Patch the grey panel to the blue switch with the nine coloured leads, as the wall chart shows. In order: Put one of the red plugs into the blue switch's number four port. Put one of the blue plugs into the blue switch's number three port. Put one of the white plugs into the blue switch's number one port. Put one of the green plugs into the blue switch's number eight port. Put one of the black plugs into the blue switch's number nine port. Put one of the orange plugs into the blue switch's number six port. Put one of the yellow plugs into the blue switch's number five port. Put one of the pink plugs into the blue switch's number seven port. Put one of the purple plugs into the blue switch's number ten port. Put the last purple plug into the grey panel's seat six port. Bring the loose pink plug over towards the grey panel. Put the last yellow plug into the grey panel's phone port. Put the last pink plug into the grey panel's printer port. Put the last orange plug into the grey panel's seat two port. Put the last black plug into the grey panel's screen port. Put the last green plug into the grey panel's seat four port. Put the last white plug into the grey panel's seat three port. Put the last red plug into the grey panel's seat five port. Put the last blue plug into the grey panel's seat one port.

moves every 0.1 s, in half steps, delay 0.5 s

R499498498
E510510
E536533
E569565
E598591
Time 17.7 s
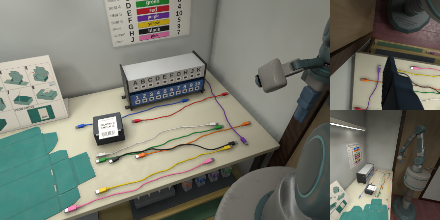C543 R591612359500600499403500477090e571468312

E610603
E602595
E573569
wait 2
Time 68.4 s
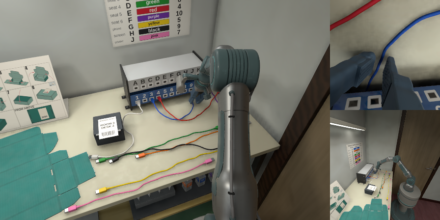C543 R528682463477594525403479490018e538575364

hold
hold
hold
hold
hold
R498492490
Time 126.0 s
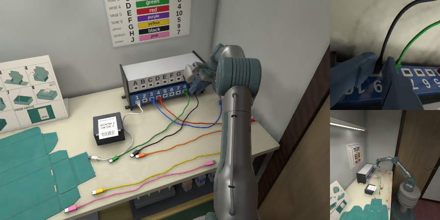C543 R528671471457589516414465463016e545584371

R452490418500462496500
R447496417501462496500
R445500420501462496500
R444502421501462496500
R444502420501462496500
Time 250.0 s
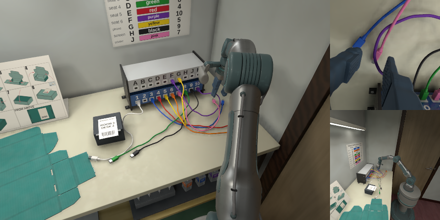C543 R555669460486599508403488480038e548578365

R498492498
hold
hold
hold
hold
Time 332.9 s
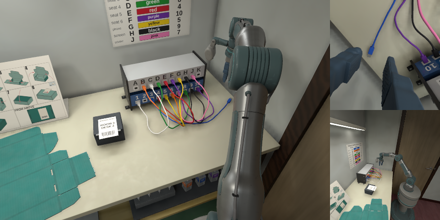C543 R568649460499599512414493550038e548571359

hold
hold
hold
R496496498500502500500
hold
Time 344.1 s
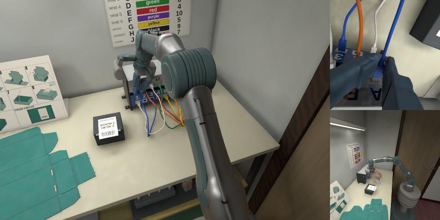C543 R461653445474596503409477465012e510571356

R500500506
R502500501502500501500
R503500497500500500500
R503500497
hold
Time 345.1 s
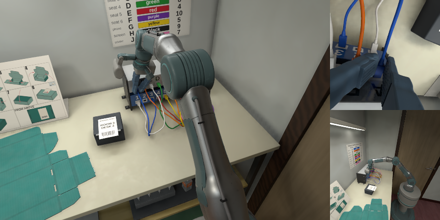C543 R460653447473596503409476465012e509572357

R502486494
R506472496
R520456492503502499500
R539450486506502496540
R562456479509500493540
R579466474512500489540
R587474471513502488539
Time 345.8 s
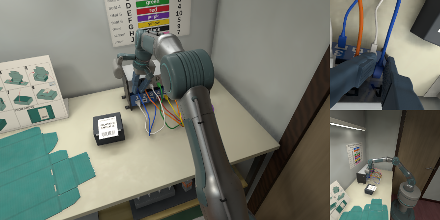C543 R460652447474596502409476465015e509572357

R590474468514502486500
R590474468514502486500
R586476469514502486500
R568480476510502489500
R544486484507502492500
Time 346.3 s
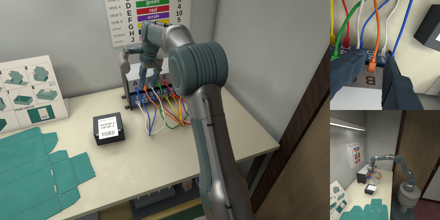C543 R472642443478597509408483464044e515563348

R522494493
hold
hold
hold
hold
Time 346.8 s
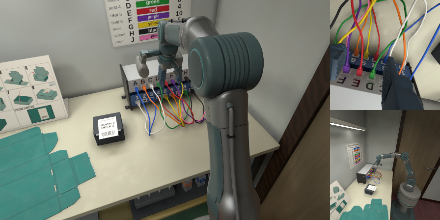C543 R494636436489597521406497465060e523552332

hold
hold
hold
hold
hold
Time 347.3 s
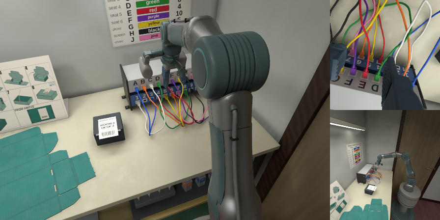C543 R497636435491597523406500465060e524551331

hold
hold
hold
hold
hold
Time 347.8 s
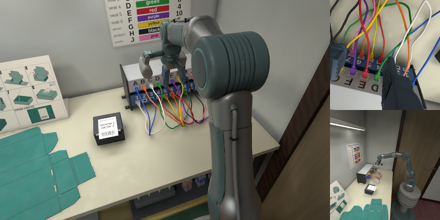C543 R497636435491597522406500465060e524551331

done
